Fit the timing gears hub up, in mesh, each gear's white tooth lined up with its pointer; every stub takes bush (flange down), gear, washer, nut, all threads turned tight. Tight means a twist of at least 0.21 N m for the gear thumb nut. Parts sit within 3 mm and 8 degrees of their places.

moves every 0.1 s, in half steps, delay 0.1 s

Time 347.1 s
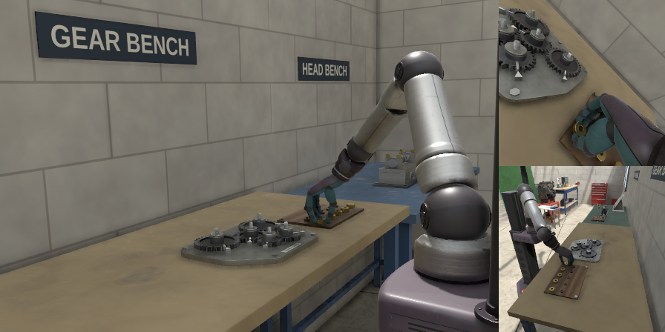C508 R549591607500600500407500536021t515527624i521562626m504563626r488556622l473558609e593491529

R478450470500482500500
R462446448500464500500t501514496
R447452428500444500500
R440460419500432500500t501515496i499491497m500496498
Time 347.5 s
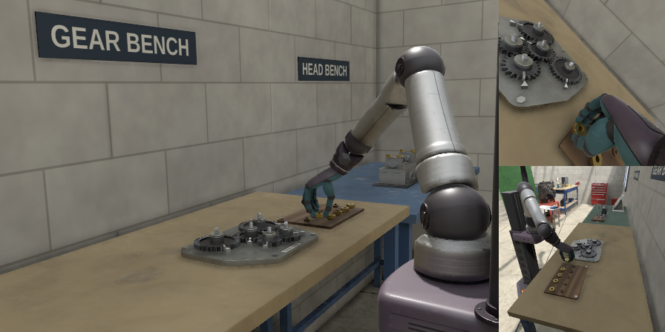C508 R546584603500600500404500528020t515527624i522562626m504563625r488556621l473558609e592488525

R437466415500426500500i499490497m500495498
R435470413500422500500t502517495i499489496m501494498
R435472413500422500500
R435472413500422500500
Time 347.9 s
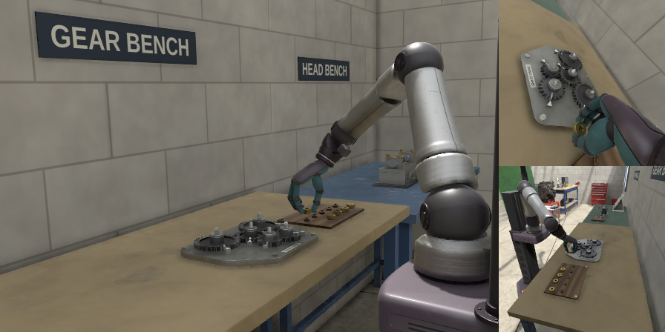C508 R536578590500600500401500488020t515528624i522562626m504563625r488556621l473558609e590486523

R437470413500424500500i499489497
R437472413498424500500
R435470413498424500500
R435472413498424500500
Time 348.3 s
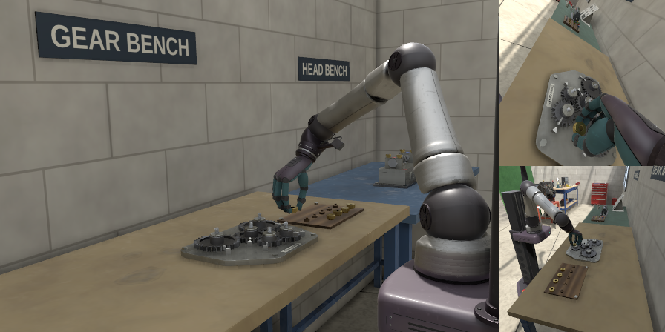C508 R525574576500600501416500446020t515528624i522562626m504563625r488556621l473558609e586487524

R437476415500426500500
R440484419500432500500
R449502432500448500500
R463520448500466500500
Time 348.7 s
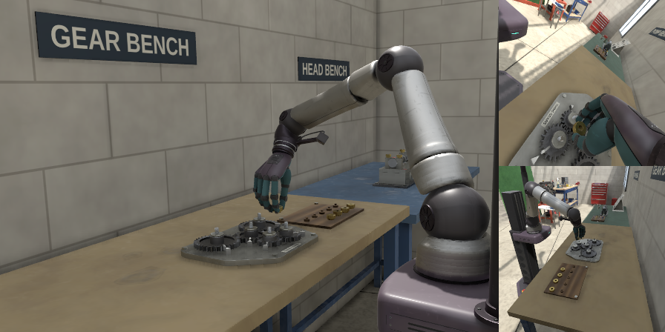C508 R514570562500600501446500416020t515528624i522562626m504563625r488556621l473558609e580488525

R480530470
R492530485
hold
R502510498
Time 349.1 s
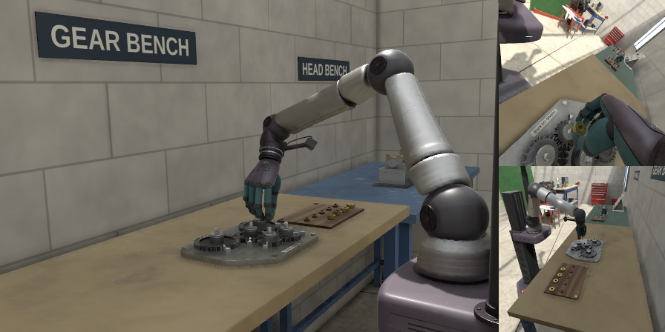C508 R509574555500600501460500409020t515528624i522562626m504563625r488556621l473558609e576490526

hold
R502500500
hold
hold
R502504500496500498500
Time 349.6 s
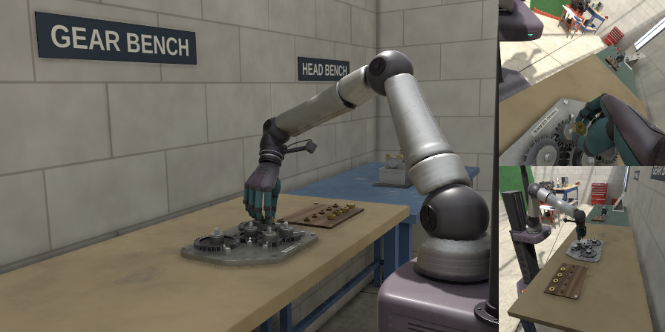C508 R509575555500600500459500409020t515528624i522562626m504563625r488556621l473558609e576490526

R504508500492500497500
R504516500
R504520500
R504522498
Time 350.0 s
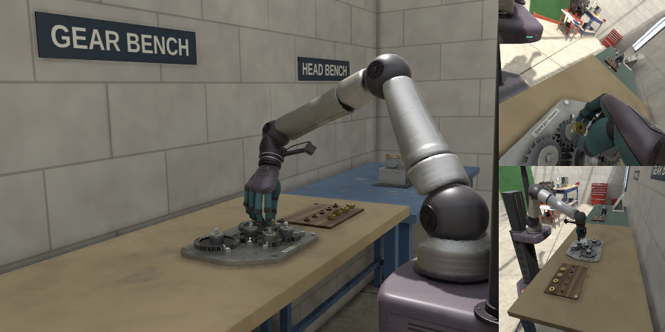C508 R509577555501600497459498409020t515528624i522562626m504563625r488556621l473558609e575492528

R502520498500502500500
R500512498500516500500
R500504498500532498500t503516496i499488496m500494498
R500500498502554498500e516470468
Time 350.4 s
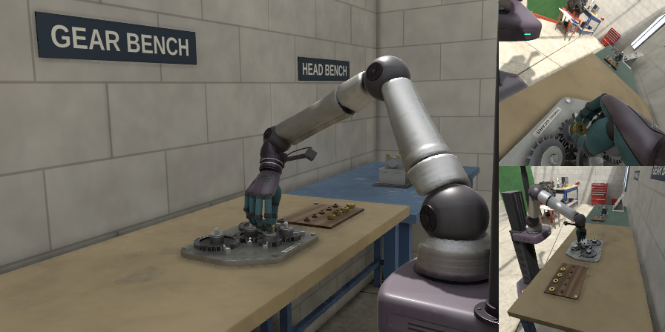C508 R509580555501600496456497410020t515528624i522562626m504563625r488556621l473558609e575493529

R500500498502568498500
R502500498502568498500
R502500500500558498500
R502500500500538500500
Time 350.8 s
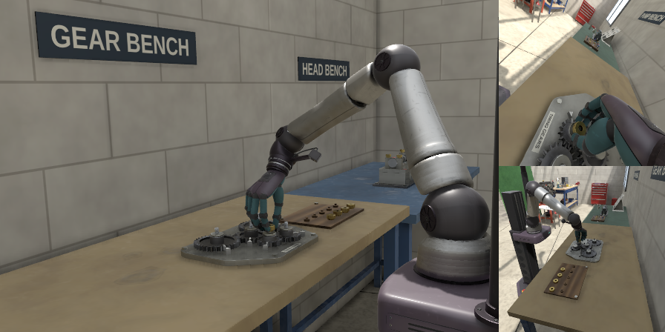C508 R509580555502600497427499432020t516528624i522562626m504563625r488556621l473558609e579487523

hold
hold
hold
hold
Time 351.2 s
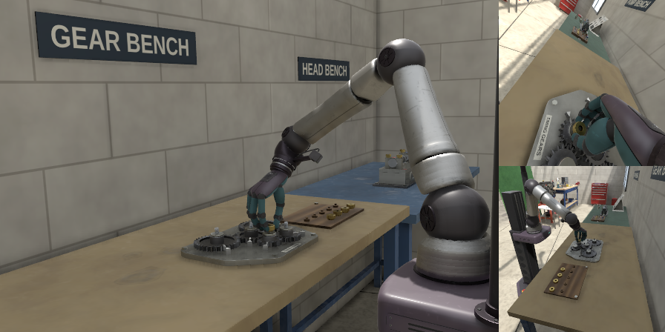C508 R509580555501600496419499441020t516528624i522562626m504563625r488556621l473558609e580485520

R502500500504500502500t501509498i499494498m500498499
R502500500508500503500t500499500i500499500m500499500
Rt500498500i500502500m500502500r500502500l500502500
R504500500t500496500i500504500m500504500r500505500l500505500
R511500505t500495500i500508500m500507500r500513500l499511500
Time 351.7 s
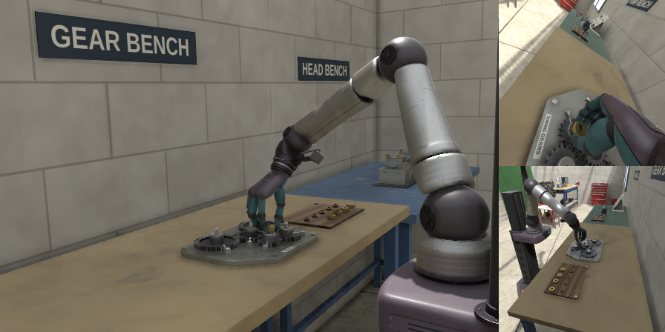C508 R509580555500600500419500441024t516526624i522564626m504564626r488557621l473559609e581484519

R516500512t500497500i499507499r500511500l500512500
R501498526t499500500i499503499m500503500r500508500
R480498531
R465498510i499497500m500498499
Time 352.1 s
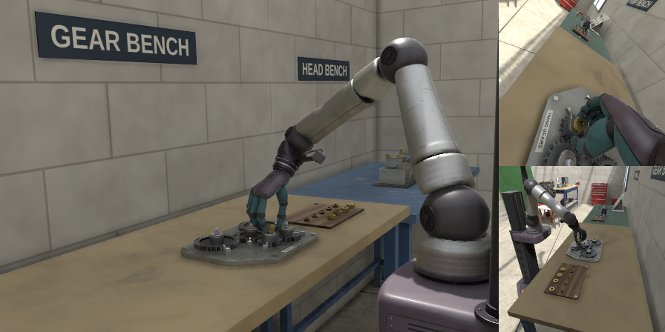C508 R510580557500600500419500441035t515523624i522574626m504571626r488569622l473572609e581484520

R465500476t500501500i499495500m500499500
R491498445
R522498433i500499500
R551498452
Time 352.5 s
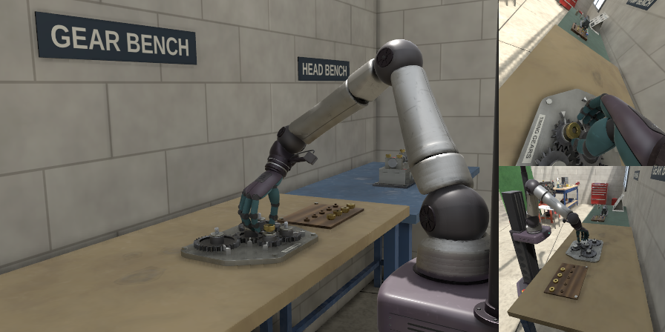C508 R506580555500600500419500441036t511519625i521569626m504570626r488570622l473572609e579485520

R560500477t506507500
R541500519t504506500
R510500551t501502500
R475500561
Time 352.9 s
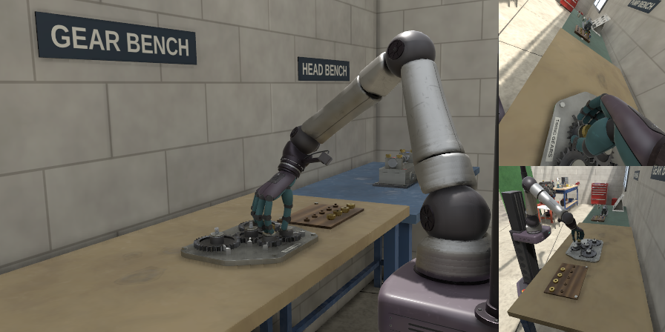C508 R513580552500600500419500441031t516524625i521569626m504570626r488572622l473572609e583481515

R456500556t499499500
R452500518m500494498
R461500480
R489498445
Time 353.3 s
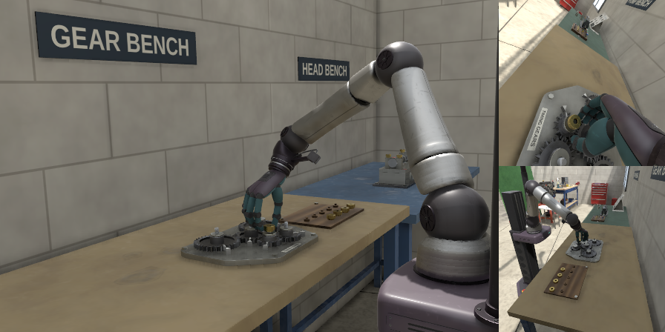C508 R507581559500600500419500441031t515524625i521570626m504570625r488570622l473572609e580486522

R522498435
R551498452
R560498477t506507499m500501500
R541500519t504506499
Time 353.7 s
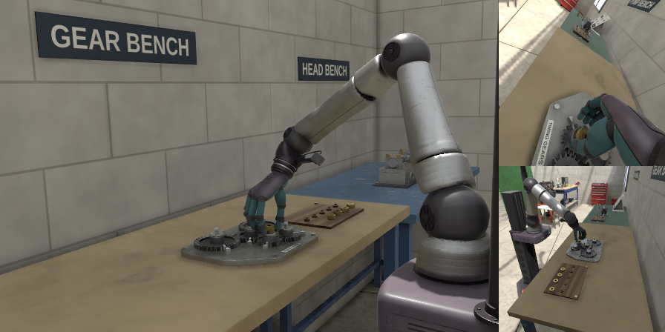C508 R510580550500600500419500441033t514521625i521570626m504569625r488570622l473572609e581482517

R510500551t501502500
R475500561
R456500556t499499500m500497500
R452500518
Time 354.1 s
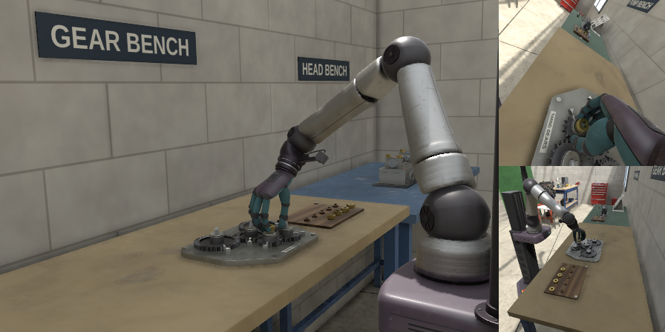C508 R511580556500600499420499441034t516524625i522573626m504574626r488571622l473572609e582484519

R461500480i499495499
R489498445
R520498435
R549498452t502502500
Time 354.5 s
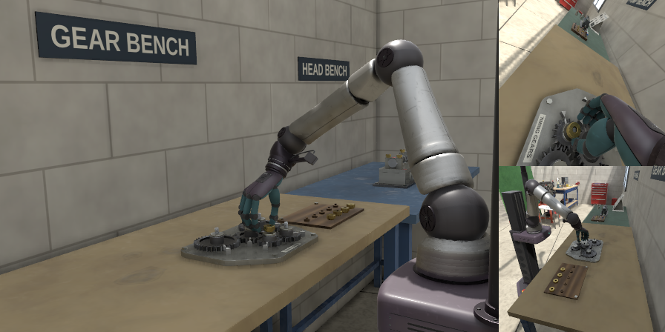C508 R506581555500600500419500441035t511519624i521569625m504569625r488570622l473572609e579485520

R560500477t506507500i500501500
R541500519t504507500
R510500551t501502500
R475500561t499500500
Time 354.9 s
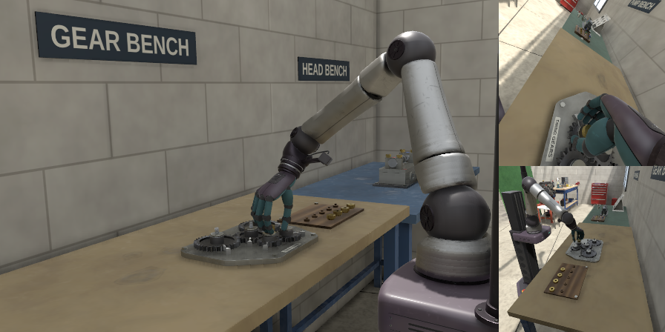C508 R513580552500600500419500441030t516525625i521570625m504570625r488572622l473572609e584482516

R456500556
R452500518i500499500
R461500479i499495499e475498493
R489498445i500497500
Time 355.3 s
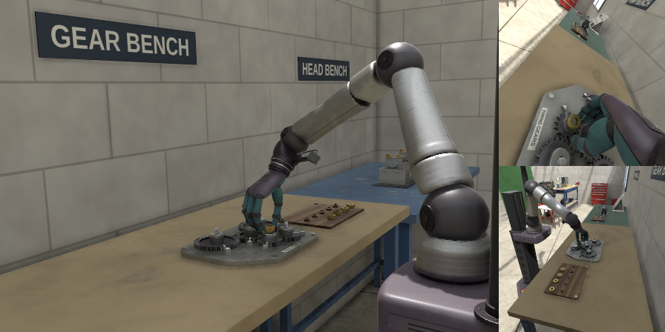C508 R507581559500600500419500441031t515524625i521571625m504570625r488570622l473572609e580486522

R522498435i500499500
R551498454
R562500476t507507499i500501500
R541500519t505507499
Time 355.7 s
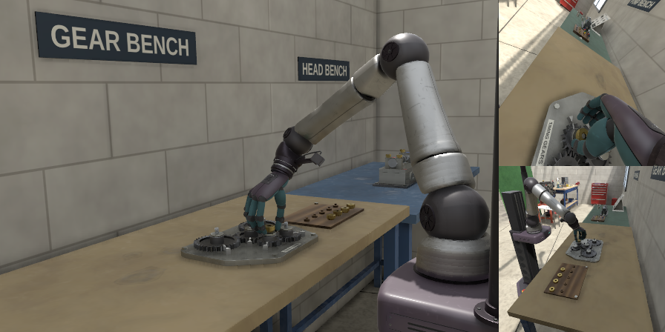C508 R510581550500600500419500441033t513521625i521569625m504569625r488570622l473572609e581482517

R510500549t501502500
R475500561t499500500
R457500560t499499500
R465500541i500499500
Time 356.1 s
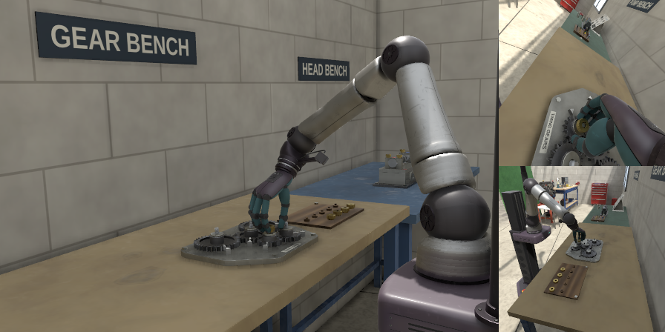C508 R511581556500600500420499441034t515525624i521573626m504573626r488570622l473572609e582484519

R479500523
Ri500496499
Ri500499500
hold
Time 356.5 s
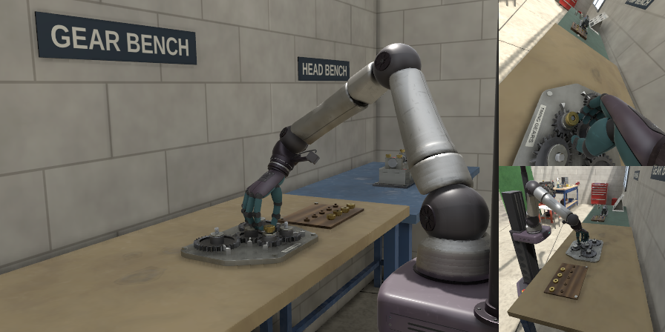C508 R507581561500600500419500441030t515524624i521569625m504569625r488570622l473572609e579487523

hold
R489498477
R483498456
R496498436
R524498433
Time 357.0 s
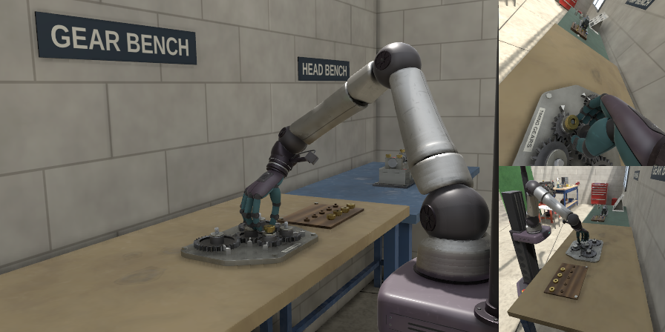C508 R506581558500600500419500441030t515524624i521569626m504569625r488570622l473572609e579486522

R551498452
R562498476t507508500
R541500519t505507500
R510500551t501502500
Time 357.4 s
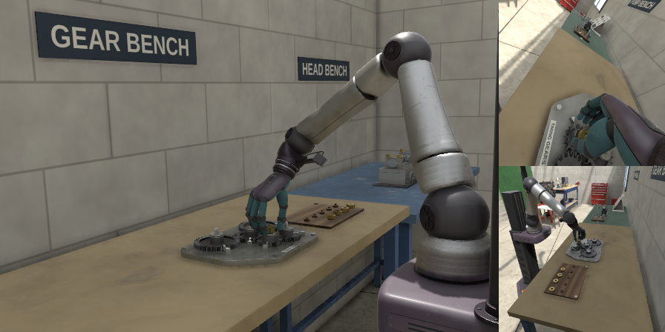C508 R511581550500600500419500441032t514523624i521569626m504569625r488570622l473572609e582481515

R475500561t499500500
R456500556t499499500
R454500520
R461500480
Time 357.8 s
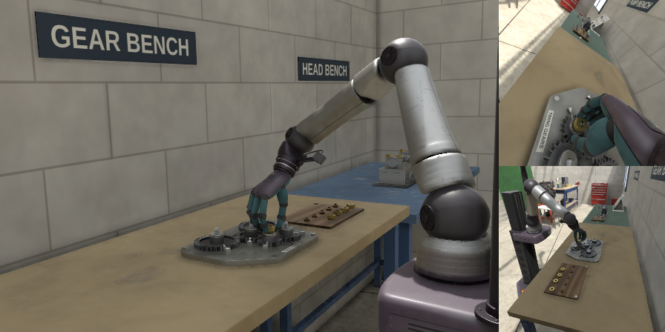C508 R510581557500600499420499441033t515525624i522574626m504571626r488570622l473572609e581485521

R491498445
R522498433
R551498452
R560500479t506507500
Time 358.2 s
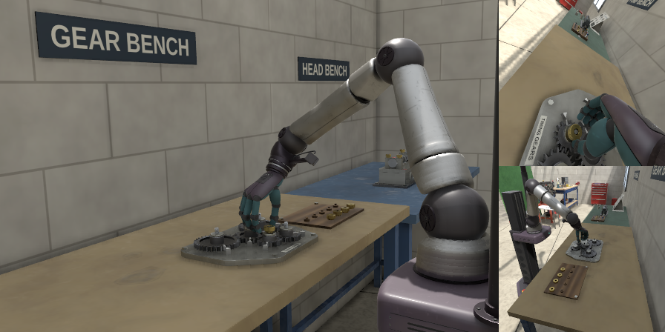C508 R507581553500600500419500441037t510518625i521570626m504569625r488570622l473572609e580484519

R539500521t503506500
R510500551t501502500
R475500559
R456500554t500499500
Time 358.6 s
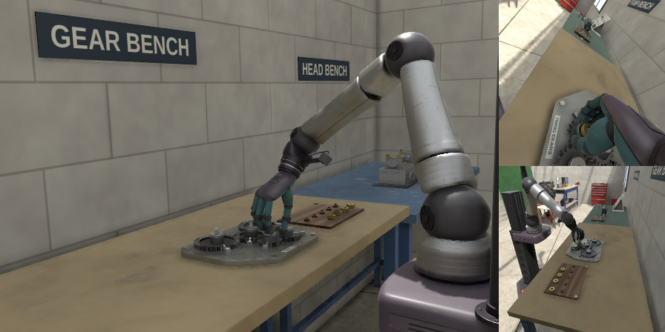C508 R513581553500600500419499441031t515525625i521570626m505572626r488572622l473572609e583482517

R452500518m499494498
R461500480
R492498447
R522498435
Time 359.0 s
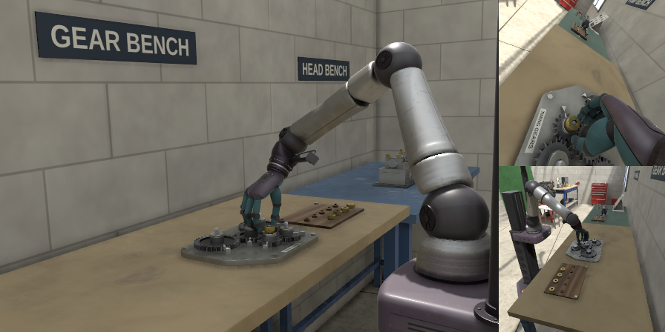C508 R506581558500600500419500441031t515524625i521570626m504569625r488570622l473572609e579486522

R551498452m500501501
R560500477t505507500
R541500519t503506499
R510500551t500502500
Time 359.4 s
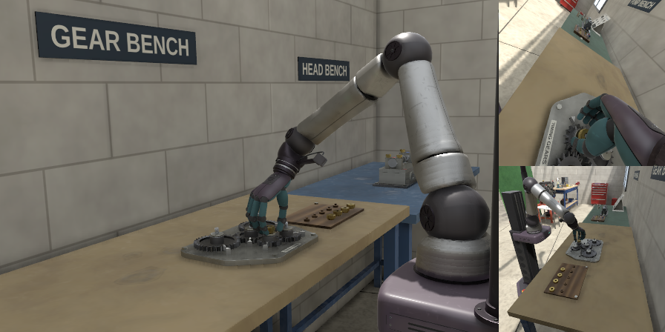C508 R511581550500600500419500441032t515523625i521570626m504570626r488570622l473572609e583482516

R475500561
R456500556t499499500m500497499
R452500518m500493498
R461500480i499495499
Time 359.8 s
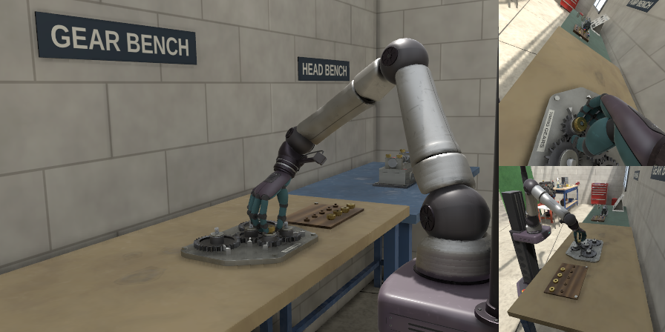C508 R510581557500600500419499441034t515524625i522574626m504572626r488570622l473572609e581485521

R489498445m500499500
R520498435m500501500
R549498452t502502500
R560498477t507507499i500501500
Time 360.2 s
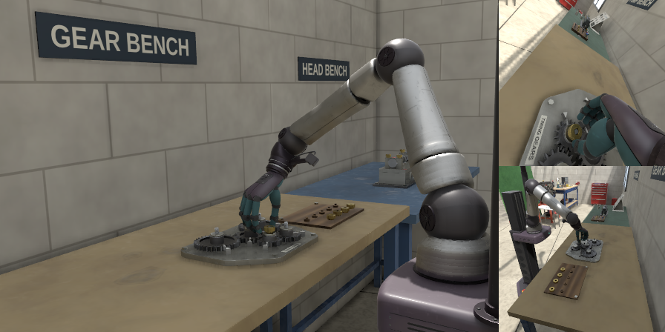C508 R506581553500600500419500441036t509518625i521569625m504569625r488570622l473572609e580484519

R541500519t505507499
R510500549t501502500
R475500561t499500500
R459500557t499499500
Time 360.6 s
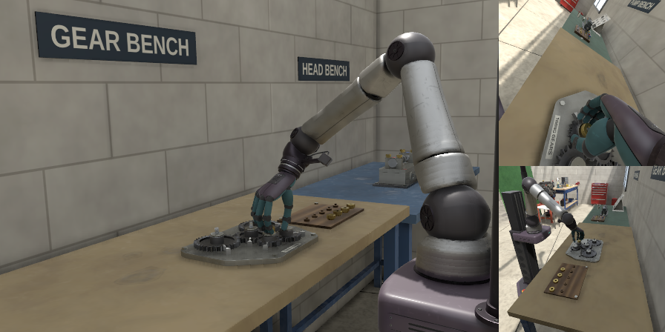C508 R513581553500600500419500441031t516525624i521570625m504572626r488572622l473572609e583483518

R465500541i500499500m500494499
hold
Ri499496499
Ri500499500
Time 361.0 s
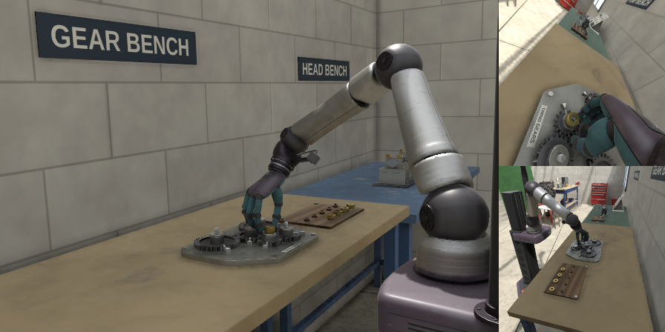C508 R507581561500600500419500441031t515524624i521571625m504570625r488570622l473572609e580487523

R500498498
Rm500501500
R494500487
R484500466e488490483
R487498445
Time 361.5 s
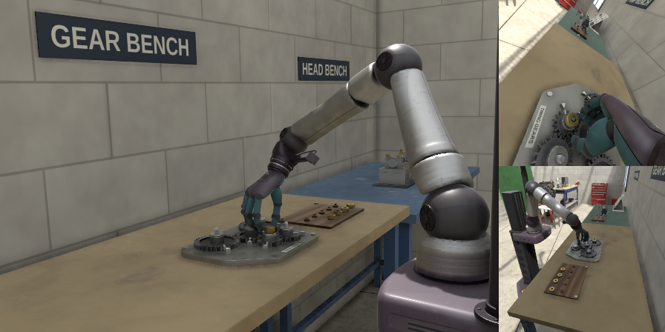C508 R507581560500600500419500441031t515524624i521570625m504570625r488570622l473572609e580487523

R510498432
R538498445
R560500465
R552500498t506509500
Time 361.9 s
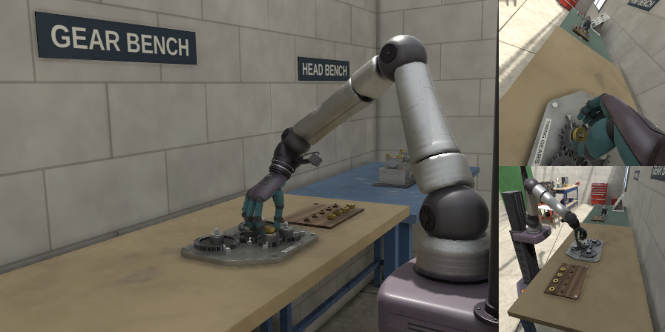C508 R509581551500600500419500441036t513519625i521570625m504570625r488570622l473572609e580483518

R527500537t502503500
R491500558t500501500
R463500561t499499500
R452500540m499495499
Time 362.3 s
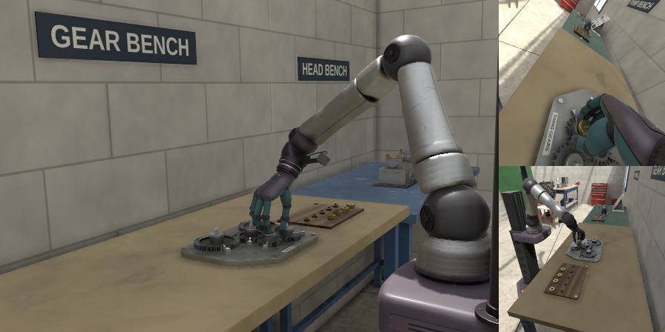C508 R512581555500600500419499441033t516524624i521570626m504575626r488571622l473572609e582483518

R454498500m500495499
R475498461i499495499m500499500
R506498435i500499500
R537498443
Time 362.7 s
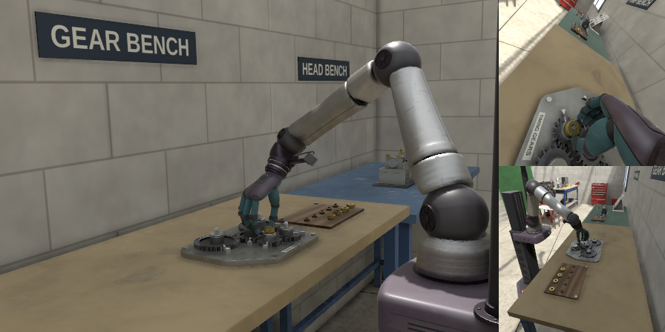C508 R505581556500600500419500441033t513521625i521569625m504569625r488570622l473572609e579486521

R560500463t505505500
R545498492t508509500
R505498528t503504500
R475500539t500501500
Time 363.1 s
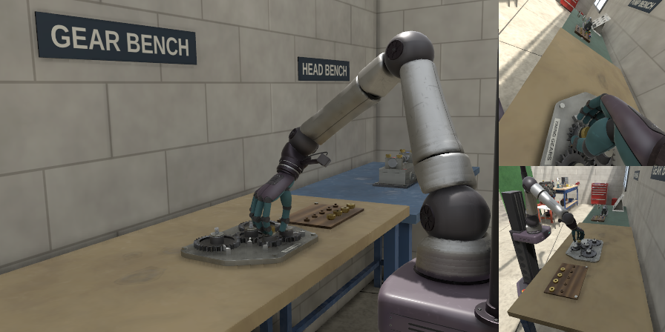C508 R513581551500600500419500441030t515524625i521570626m504570625r488570622l473572609e583481516

Rt499499500
R487500512
hold
hold
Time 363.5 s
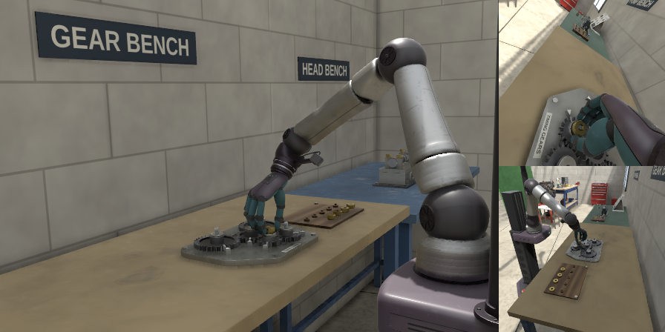C508 R509581555500600500419500441031t515524625i521570626m504570625r488570622l473572609e581484520

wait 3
R502498500
hold
hold
Rt500506500i500494500m500495500r500495500l500495500
R502498502
Rt500506500i500494500m500495500r500495500l500495500
Rt500500499i500499500m500495500r500495500l500495500
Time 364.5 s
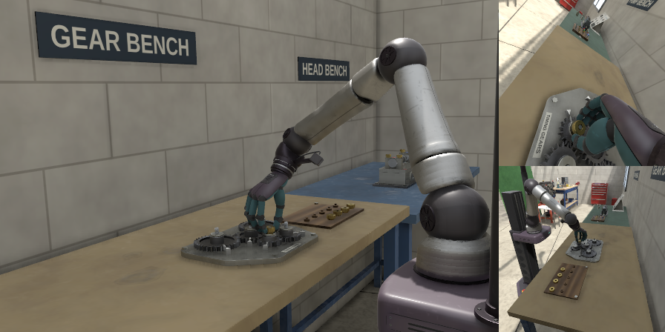C508 R509581555500600500419500441024t515527625i521566626m504566625r488566622l473568609e581484520

Rm500495500r500495500l500495500
Rt500509498i499493498m500499499r500494500l500494500
Rt502523494i499486496m500496498
Rt503533488i499481493m500493496
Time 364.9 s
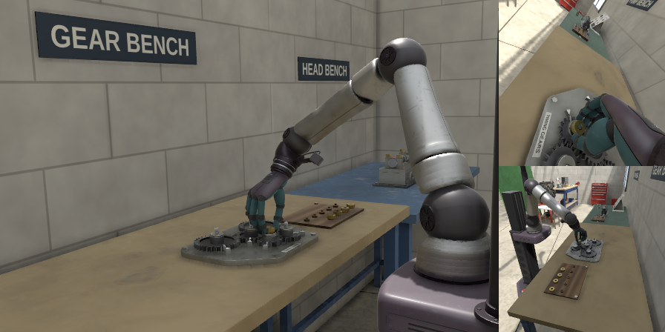C508 R509581555500600500419500441022t515528624i521566626m504563626r488560622l472562609e581484520

Rt503525491i499483494m501494497
Ri499482494m501494497
Rt503525491
Ri498481494
